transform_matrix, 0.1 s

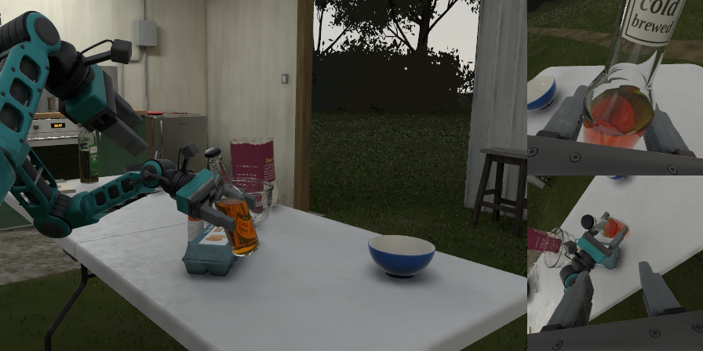R 413 84 351, 41 66 -63, 38 -75 -54, 56. L 551 272 179, 90 -34 -28, -44 -80 -41, 64. Camera 713 -702 434, -12 98 -18, 99 12 1
right matrix: 0.833 0.376 0.406 0.413 0.017 -0.751 0.660 0.084 0.553 -0.543 -0.632 0.351; gripper: 0.056
left matrix: 0.087 -0.437 0.895 0.551 -0.491 -0.800 -0.343 0.272 0.867 -0.410 -0.284 0.179; gripper: 0.064

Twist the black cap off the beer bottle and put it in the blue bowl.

right matrix: 0.903 0.093 0.420 0.438 -0.197 -0.779 0.596 0.126 0.383 -0.620 -0.685 0.341
left matrix: -0.002 -0.471 0.882 0.558 -0.600 -0.705 -0.378 0.275 0.800 -0.530 -0.281 0.180; gripper: 0.054
